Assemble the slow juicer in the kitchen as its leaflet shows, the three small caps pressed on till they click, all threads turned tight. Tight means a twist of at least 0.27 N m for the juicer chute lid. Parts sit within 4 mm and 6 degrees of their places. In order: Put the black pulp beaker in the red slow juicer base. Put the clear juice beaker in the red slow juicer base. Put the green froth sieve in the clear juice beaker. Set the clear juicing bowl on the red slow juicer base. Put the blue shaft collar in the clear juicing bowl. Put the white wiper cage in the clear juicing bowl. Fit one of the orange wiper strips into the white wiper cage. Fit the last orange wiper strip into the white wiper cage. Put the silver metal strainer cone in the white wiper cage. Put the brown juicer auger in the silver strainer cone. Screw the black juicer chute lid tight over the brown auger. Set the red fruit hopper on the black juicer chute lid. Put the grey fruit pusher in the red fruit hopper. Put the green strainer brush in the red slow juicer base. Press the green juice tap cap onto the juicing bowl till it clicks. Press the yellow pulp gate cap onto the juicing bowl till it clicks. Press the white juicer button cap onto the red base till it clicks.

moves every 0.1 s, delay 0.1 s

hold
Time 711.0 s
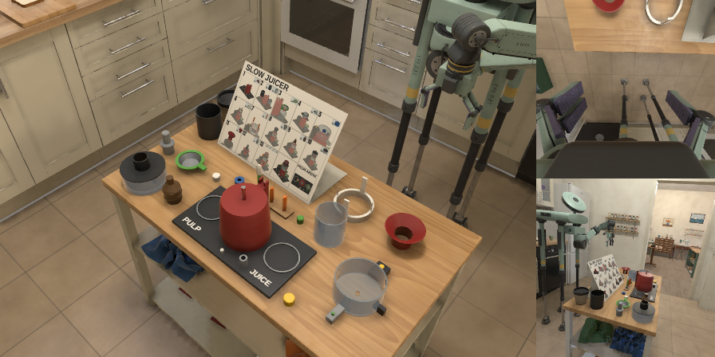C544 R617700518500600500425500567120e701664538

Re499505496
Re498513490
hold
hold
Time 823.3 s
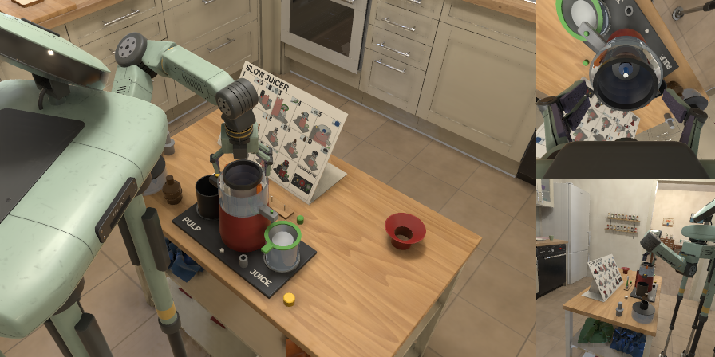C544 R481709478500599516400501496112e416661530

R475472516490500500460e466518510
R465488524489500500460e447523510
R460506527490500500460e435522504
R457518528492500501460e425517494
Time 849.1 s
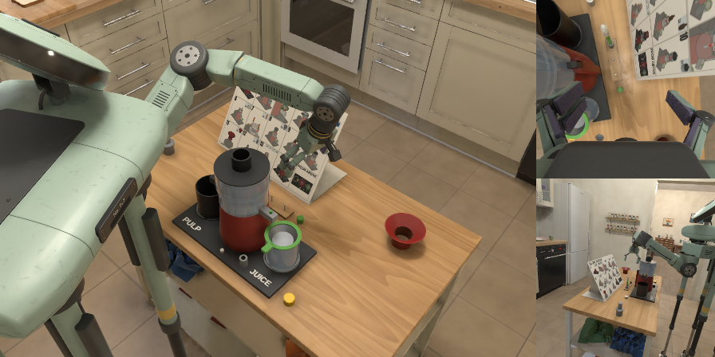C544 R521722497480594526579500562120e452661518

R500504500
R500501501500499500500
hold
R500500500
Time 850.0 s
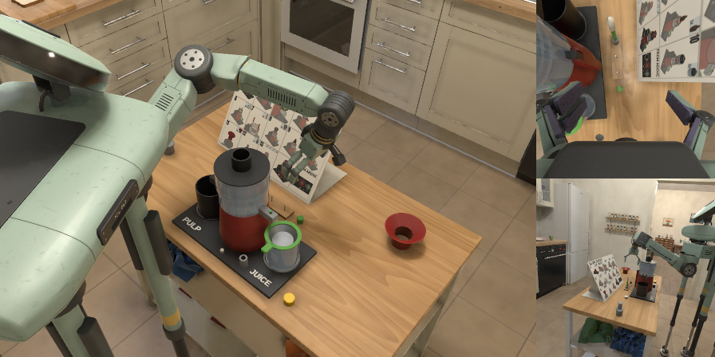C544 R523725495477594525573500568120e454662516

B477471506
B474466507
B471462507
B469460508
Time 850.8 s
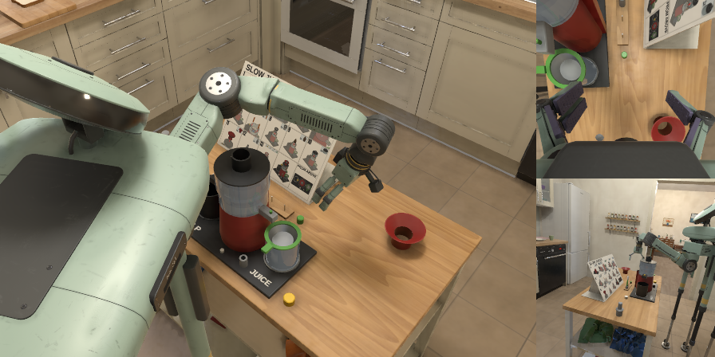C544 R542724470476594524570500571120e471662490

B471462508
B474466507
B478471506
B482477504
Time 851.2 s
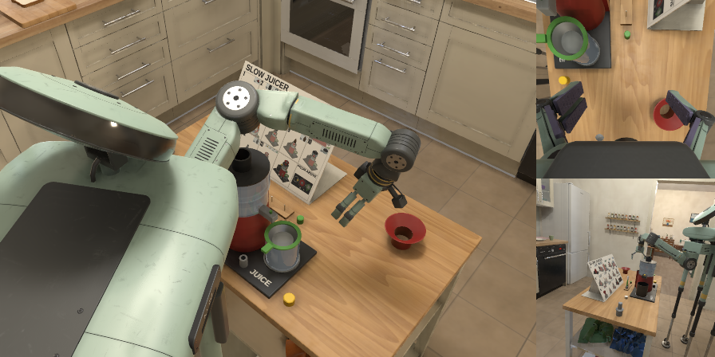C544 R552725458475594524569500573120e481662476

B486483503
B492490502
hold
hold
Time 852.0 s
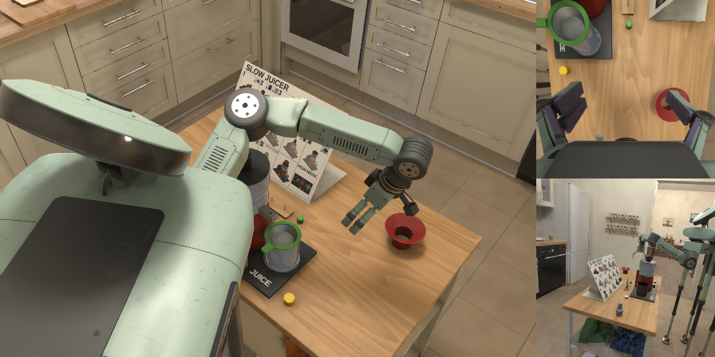C544 R556725453475594524568500573120e486662469

R512510507
R522518511
R531524515
R537528517
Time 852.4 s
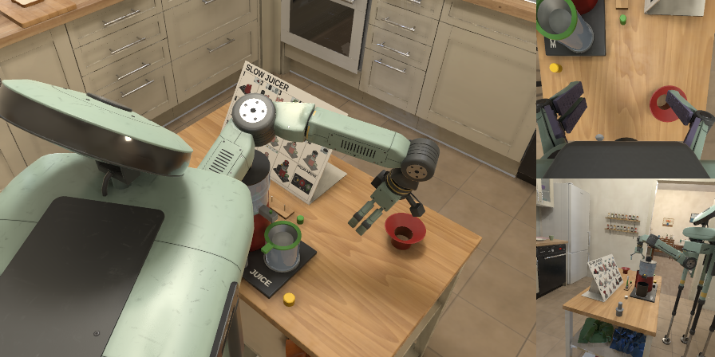C544 R562730456475594523568500573120e490665469

R539530519
R540531519
R539532520
R537531518
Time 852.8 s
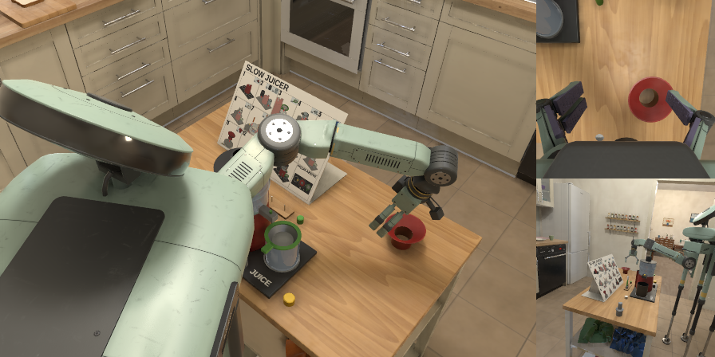C544 R576740463474594523568501574120e503676464

R533530517
R524524511
R514518506
R507510503
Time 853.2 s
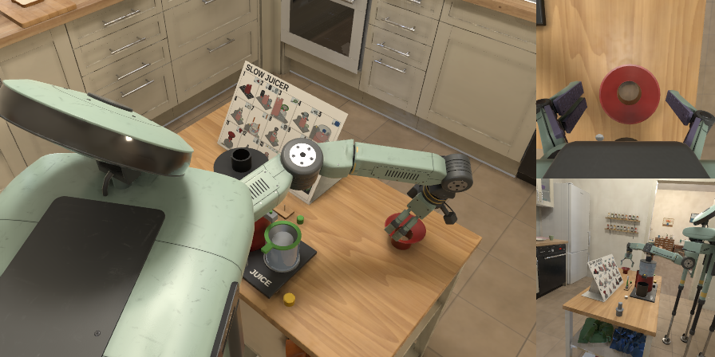C544 R590753470474594523568501573120e515687456

hold
hold
hold
hold
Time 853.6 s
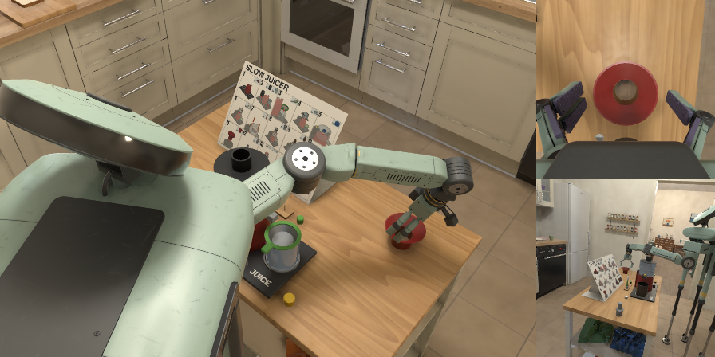C544 R591755471475594524568500573120e516688455

R500505501
R500510501
R499515501
R500516500
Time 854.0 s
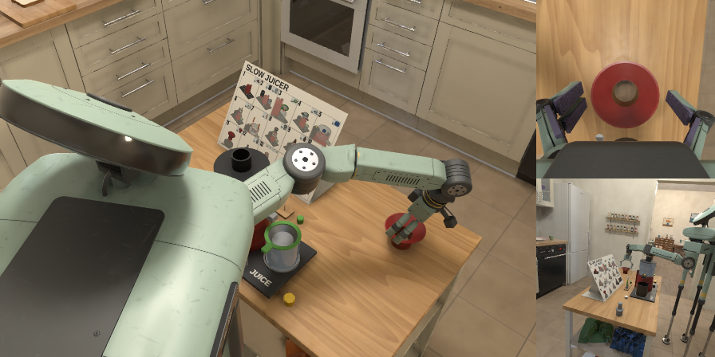C544 R591757471475594524568500573120e516689455

R500514500
R500510500
R500505500
hold
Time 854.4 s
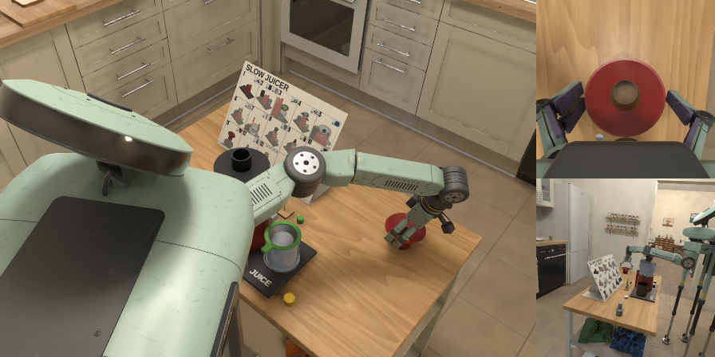C544 R591762471475594524568500573120e517692455

hold
R500500500500500500483
hold
hold
hold
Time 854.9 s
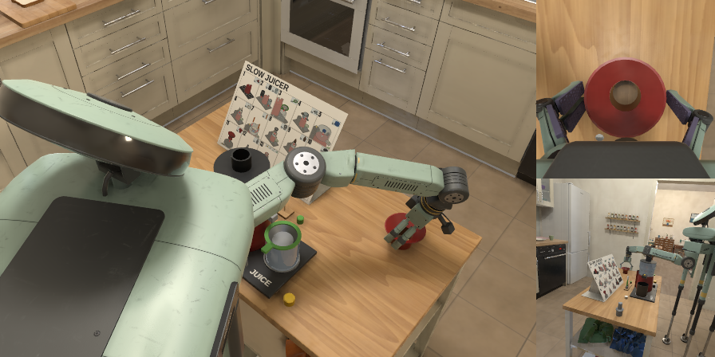C544 R591763471475594524568500573115e517692455

hold
hold
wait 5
R499501501
hold
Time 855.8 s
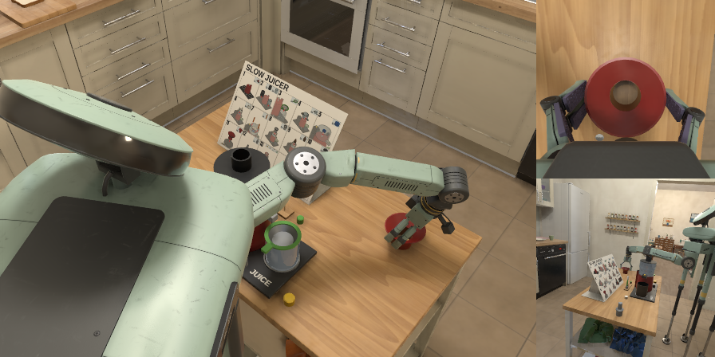C544 R591762471475594524568500573109e517692455

hold
hold
R500493500
R499484500500502500500
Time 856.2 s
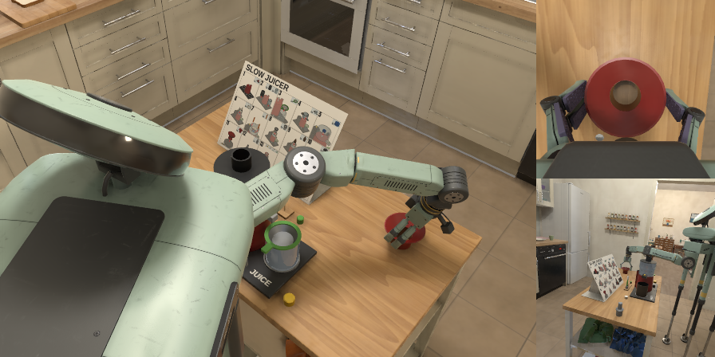C544 R590762471475594524568500573109e516692455

R493470501500507500500
R484461501500511500500
R473458503500512500500
R465460504499513501500
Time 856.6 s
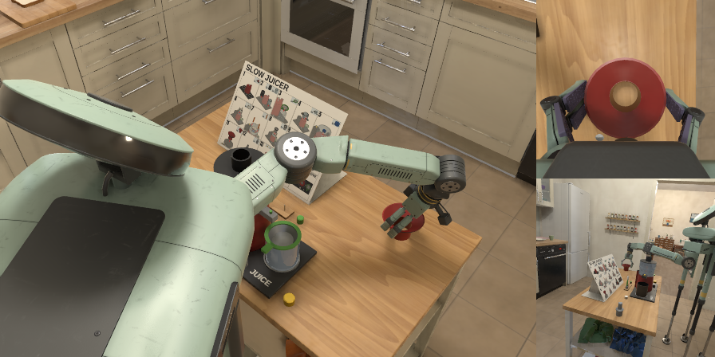C544 R586750471478594527576499565109e512685459

R460464504499513501500
R457467504499512501500
R455467504499512501500
R456468504499512501500
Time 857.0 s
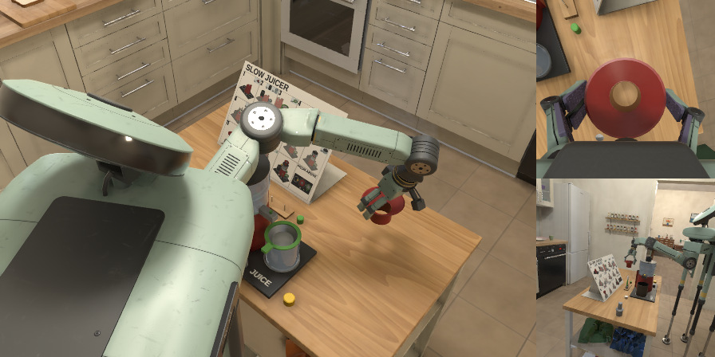C544 R572737473483594530585499552109e493671469

R456467503499513501500e452486517
R456467504500513501500e452492516
R456468505500512501500e451488511
R455467505500512501500
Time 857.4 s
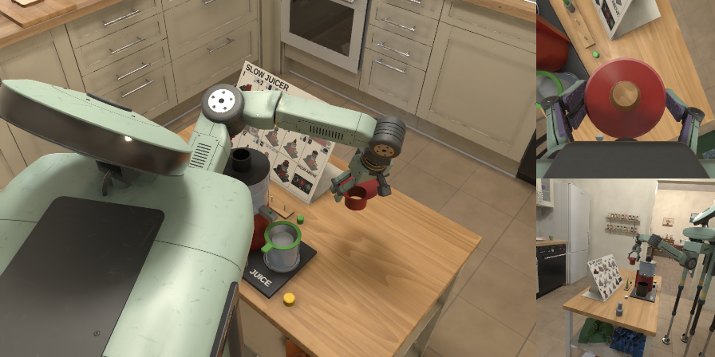C544 R552722474489594533594499533109e473664476

R456467503499512501500
R457468504499513501500
R457468504499513501500
R456467504500513501500
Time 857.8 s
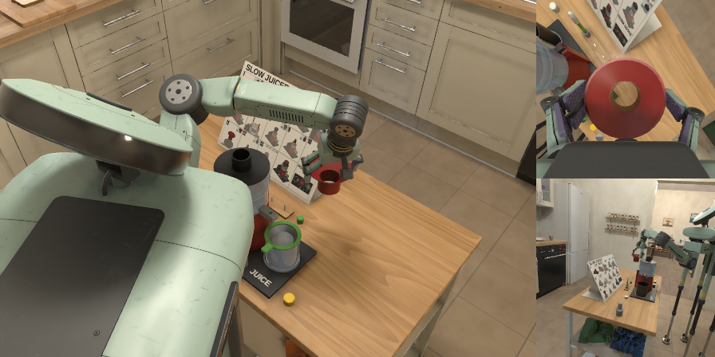C544 R534709475495594534599499515109e452658477

R455467504500512501500
R455467504500512501500
R457468505499513501500
R456467505499513501500e454505490
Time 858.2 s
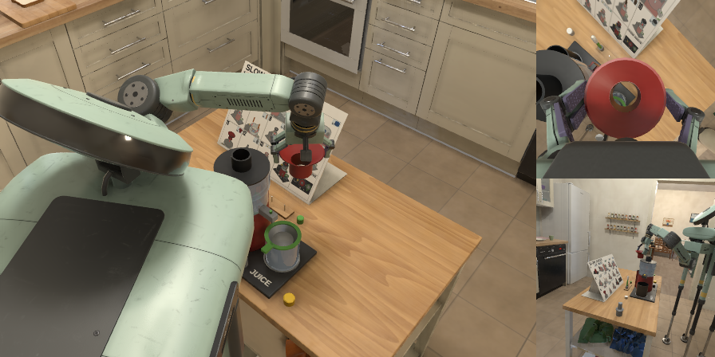C544 R515695477501594535600500497109e431656475

R456468504499512501500e457505488
R456468504500513500500
R455470504500514500500e459511486
R455475504500515501500e457506479
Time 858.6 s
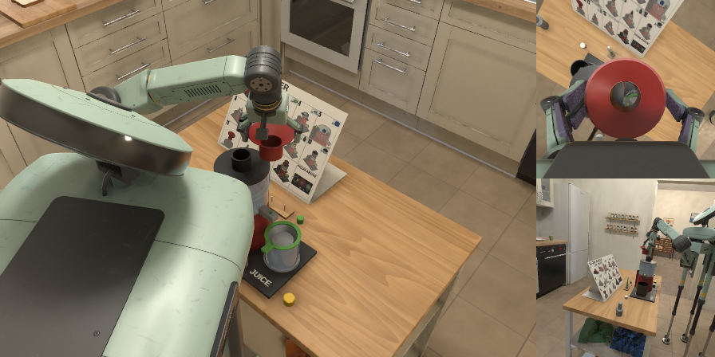C544 R497682478508594534598499478109e412660470

R461489503500515501500e456504474
R470503503499515501500e460506475
R481514502499512500500e472511484
R491516501500508500500
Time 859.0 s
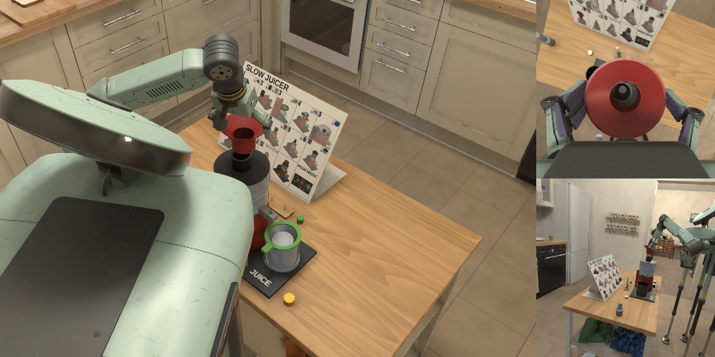C544 R482679479514594531591500458109e395662461

R499511500
hold
R500500500
hold
hold
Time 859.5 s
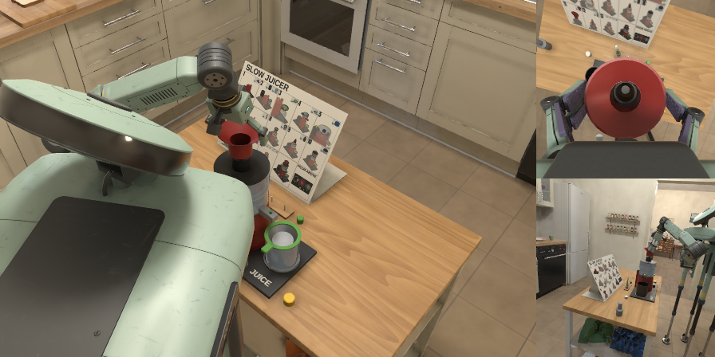C544 R481683479516594531589500454109e391666460

hold
R500502500502500498500
R500505500503501497500
R500507500503501497500
R500509500502500499500
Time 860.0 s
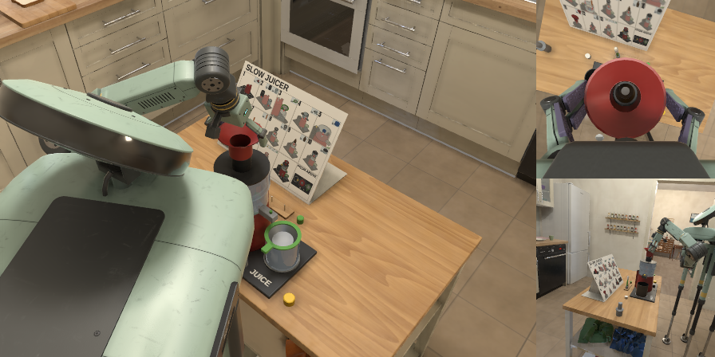C544 R481684479518592533588499453109e390668459

R500512500
R500515500
R500516500
R500516500
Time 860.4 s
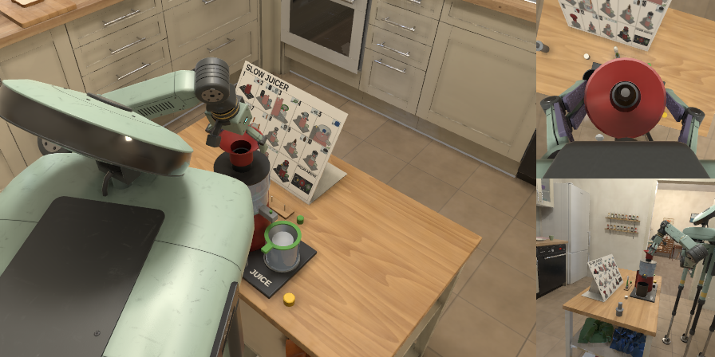C544 R481690479519592535588500453109e388671459

R499513500
R500510500
R500506500
hold
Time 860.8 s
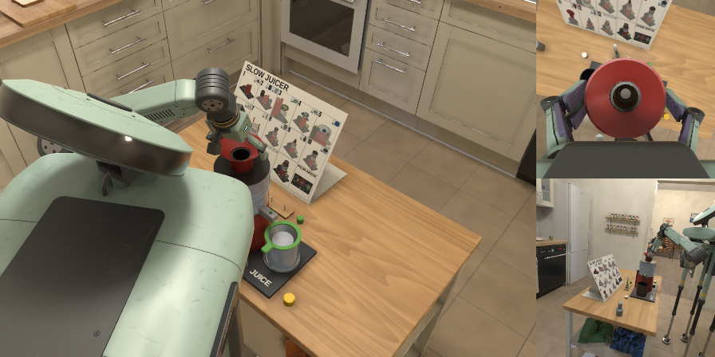C544 R481695479519592535588500453109e387674460

hold
R500501500500500500511
hold
hold
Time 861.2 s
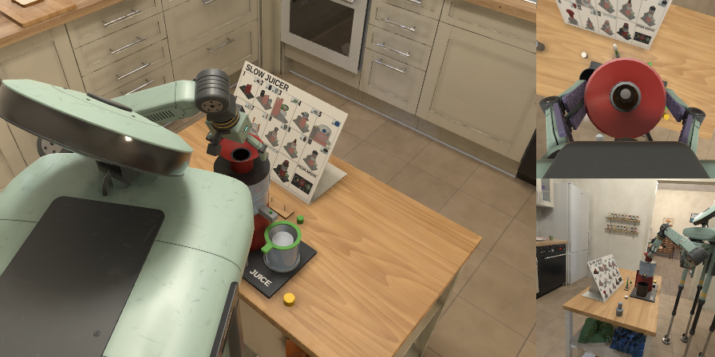C544 R481695479519592535588499453110e387674460

hold
hold
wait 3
R500493500
R500484500
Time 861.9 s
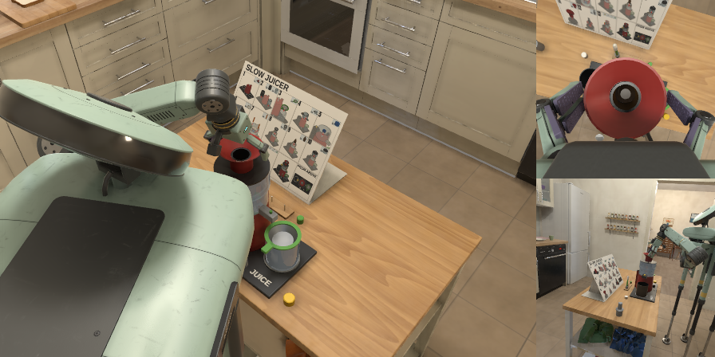C544 R481695479519592535588499453120e387674460

R501474500499500501500
R503469502497500502460
R514472510492500504460
R527479519488500507460
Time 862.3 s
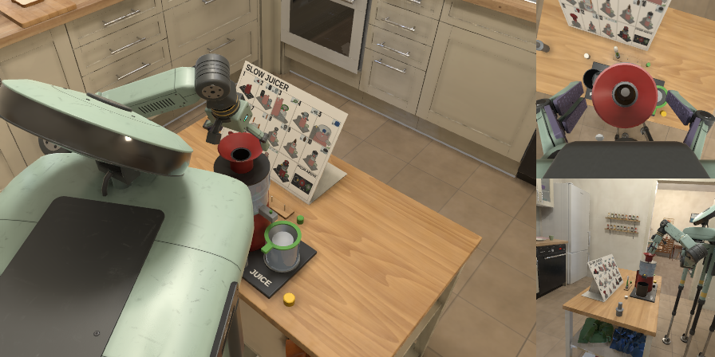C544 R482686479518593533588500453119e390669460

R536493525487500508460
R540504528488500507460
R539514528488500506460
R538520528488500506460
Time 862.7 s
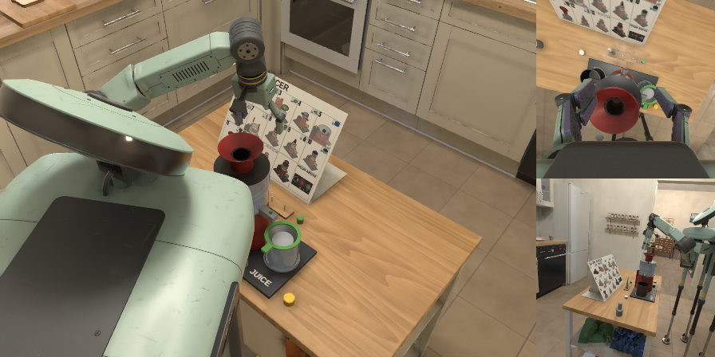C544 R493681487509598518588500453093e408660468

R533529524489500507465
R527537519489500507500
R519546513488500507500
R512550508488500506500
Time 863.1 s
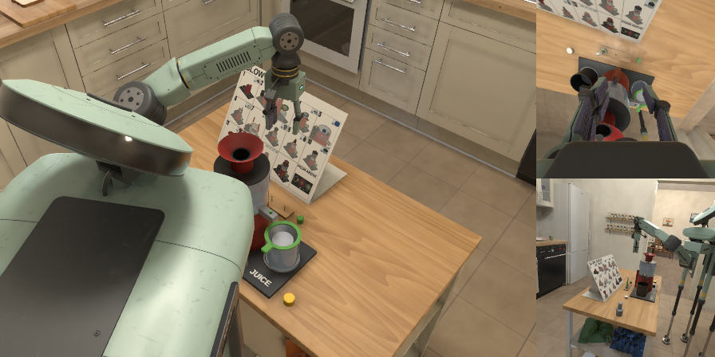C544 R509692499498600497588500453052e428663478

R505552503489500506500e513525512
R502553500490500506500e509515507
R500549499491500505500e506513505
R499544499491500504500e506517506
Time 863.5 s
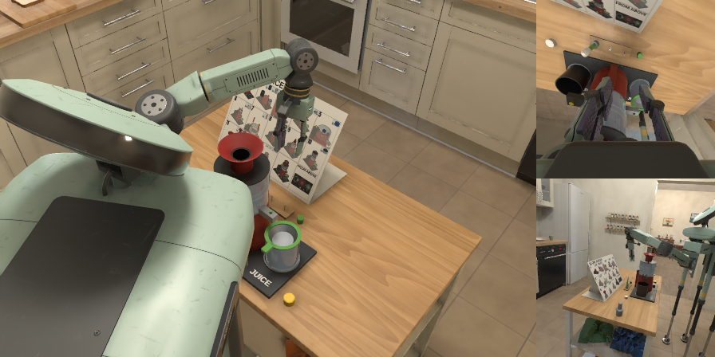C544 R512713501489597480588500453044e435672483

R499534500493500503500e506511504
R500524500496500503500e506501501
R500510500498500501500e503496499
hold
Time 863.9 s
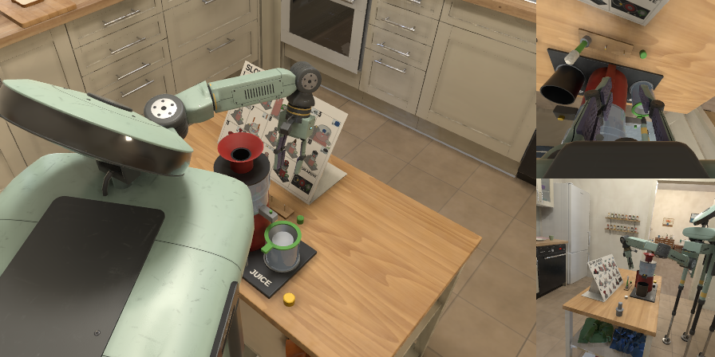C544 R512728501484594470588500453044e438676484

hold
R500500500
B500501500
B501502500
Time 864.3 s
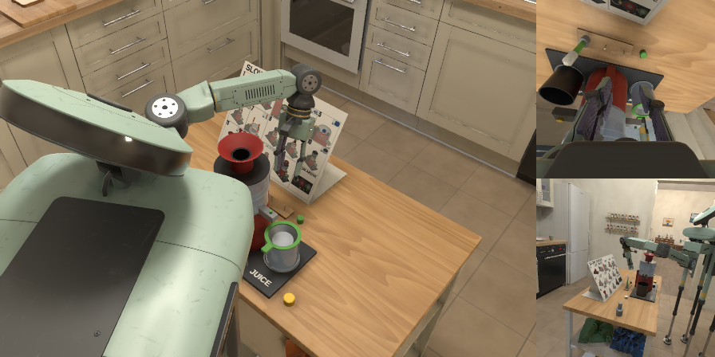C544 R511729501484594470588500453044e438675484

B503505500
B505509500
B506514500
B508518500
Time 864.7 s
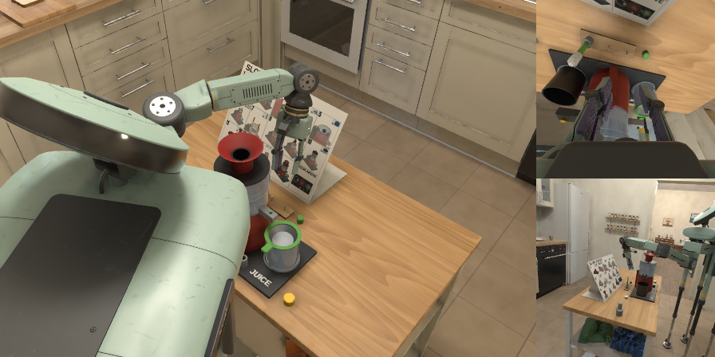C544 R509729502484594470588500453044e436675485

B510522500
B511526500
B512529500
B514532500
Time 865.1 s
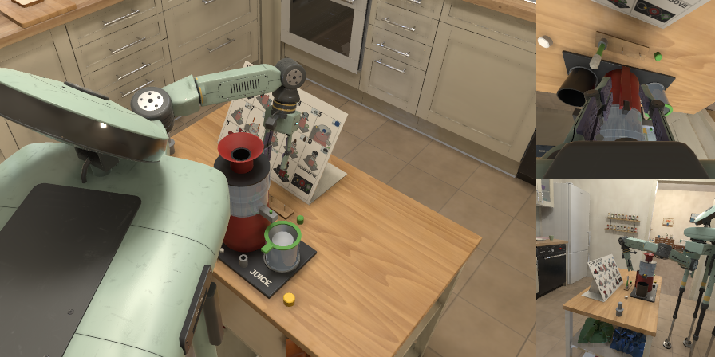C544 R502729507484594470588500453044e428675491

B516534501
B517537501
B518539500
B519542500
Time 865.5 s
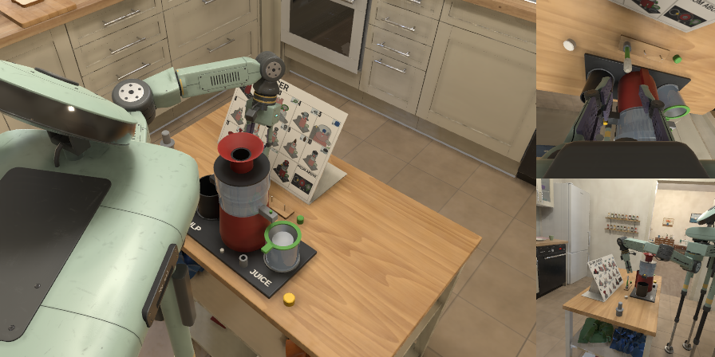C544 R489729516484594470588500453044e416675500

B519544500
R500500500 B520546500
B520545500
B521547500
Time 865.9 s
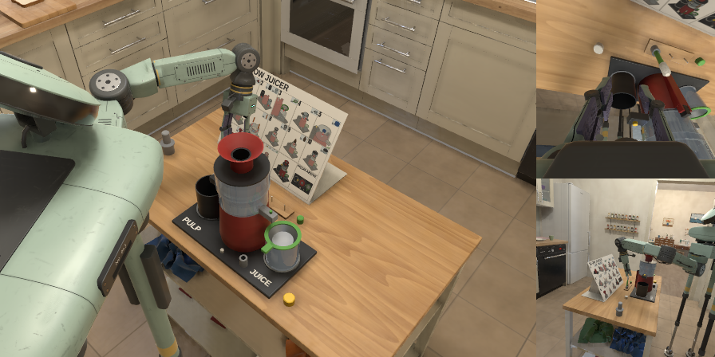C544 R473729528484594469588500453044e400675511

B521546500
B521547501
B521546501
B520545500
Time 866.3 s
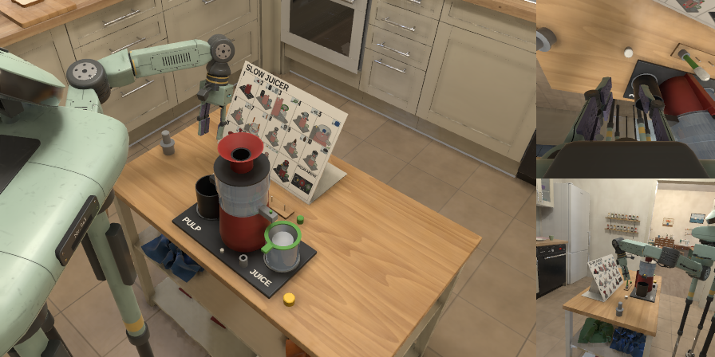C544 R453729542484594469589500453044e382675523

B520543500
B519543500
B518541500
B517539500
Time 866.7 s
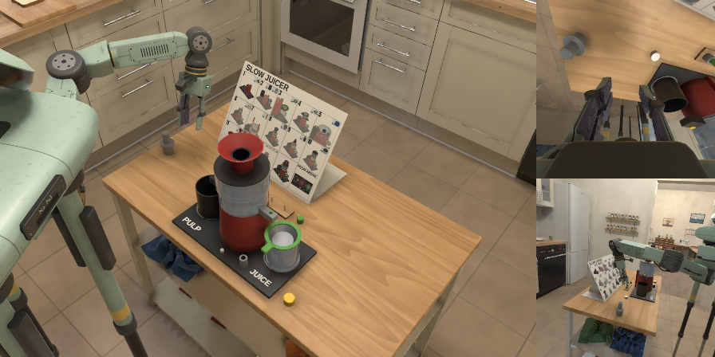C544 R437729553484594469589500453044e366675535

B516535500
B515533500
B514530500
B512527501
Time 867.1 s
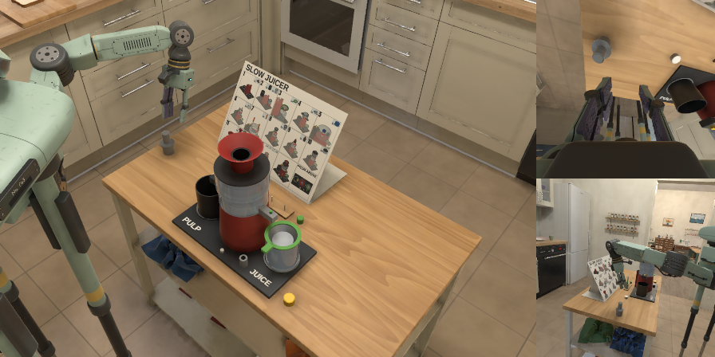C544 R424729562484594469589500453044e352675545

B511524501
B509520500
B507516500
B505512500
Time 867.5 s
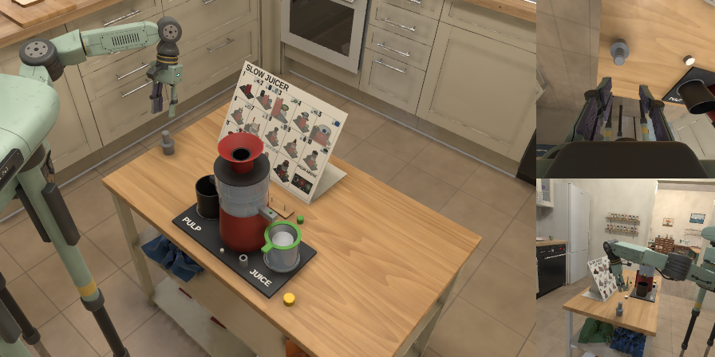C544 R415729568484594469589500454044e343675551

B503507500
B502503500
hold
hold
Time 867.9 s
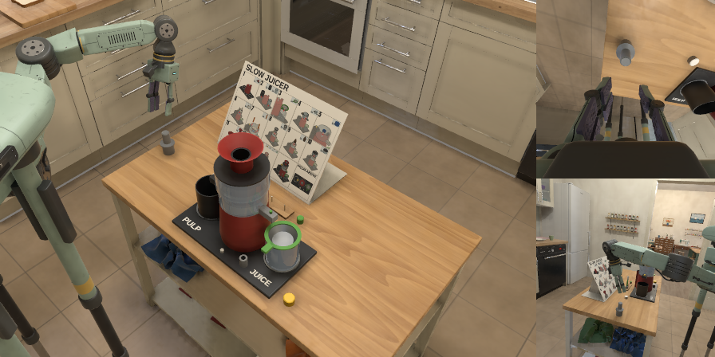C544 R413729570484594469589500454044e340675553

hold
R500507500
R500515500
R500526500
R500531500
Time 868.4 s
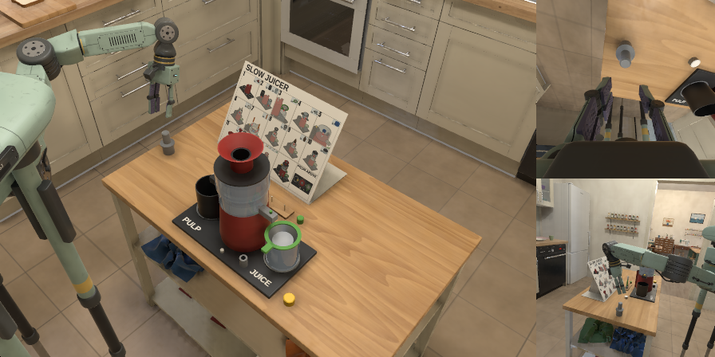C544 R413732570484594469589500454044e339677554

R500529500
R499521500501500500500
R500511500
hold
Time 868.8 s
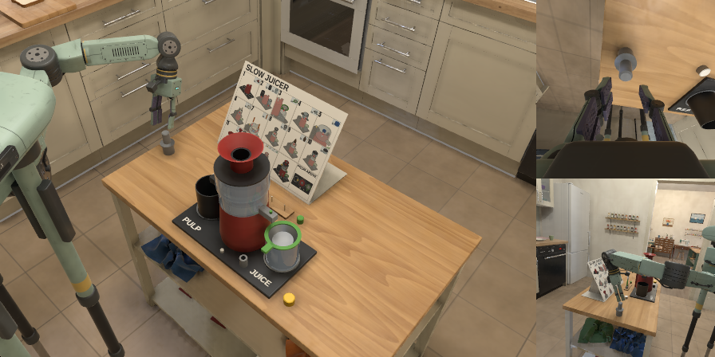C544 R413743570484594470589500454044e339682555

R500500500
hold
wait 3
R501499499
hold
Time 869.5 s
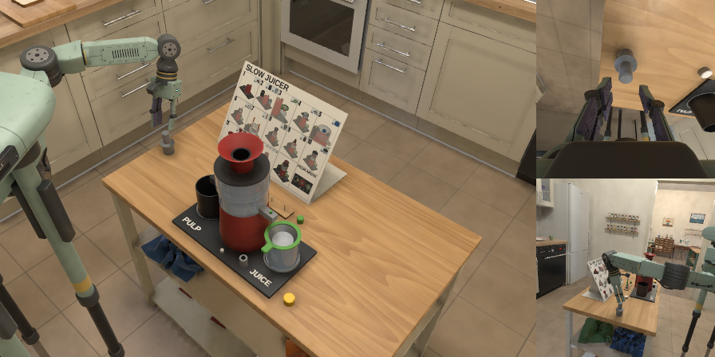C544 R413744570484594470589500454044e339683555

hold
hold
R499508501
R499517501
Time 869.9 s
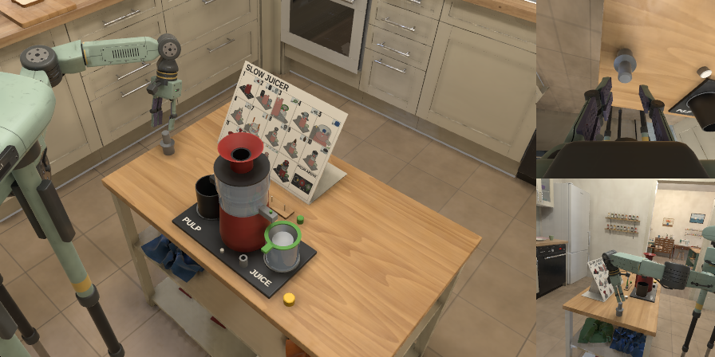C544 R413743570484594470589500454044e339683555

R499524501
R500525500
R500521500
R500514500
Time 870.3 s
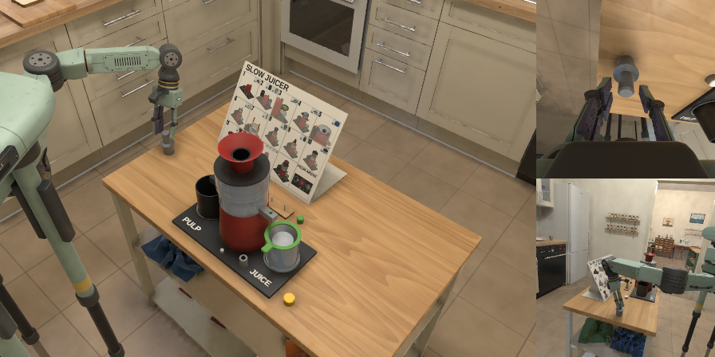C544 R413753570484594470589500454044e339687556

R501507500500500500500
hold
R500500500
R499499500500500500475
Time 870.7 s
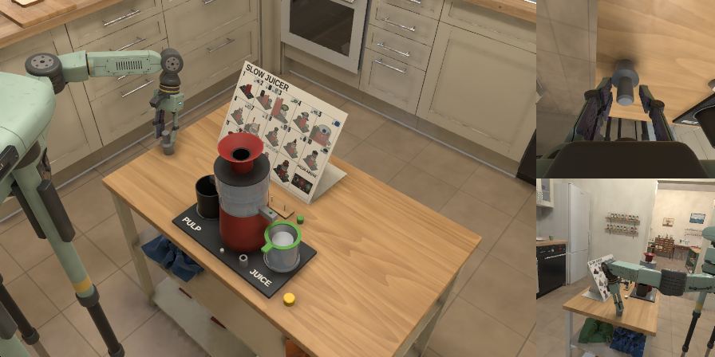C544 R413756570484594470589500453044e339689556

hold
R500500500
hold
hold
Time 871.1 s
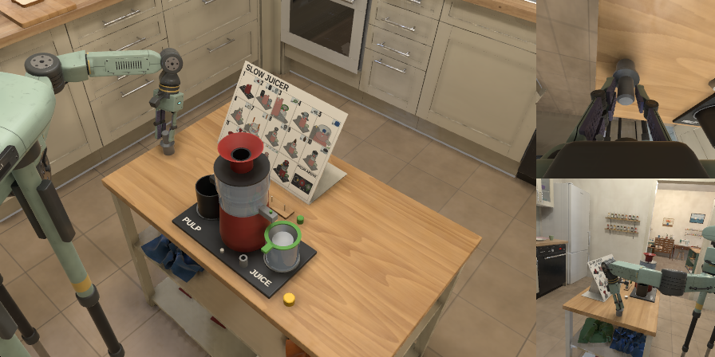C544 R413756570484594470589500453031e339689556

hold
hold
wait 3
R500492500500499500500
R502483498500497500500
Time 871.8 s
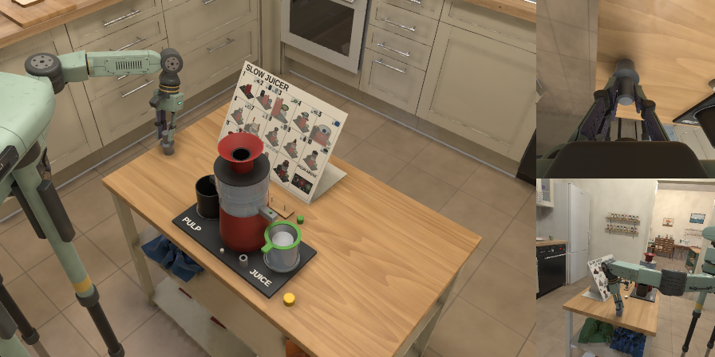C544 R413756570484594470589500453025e339689556

R508472490500494500500e501482497
R514466480500490500500
R519463472500488500500
R521463468500487500500
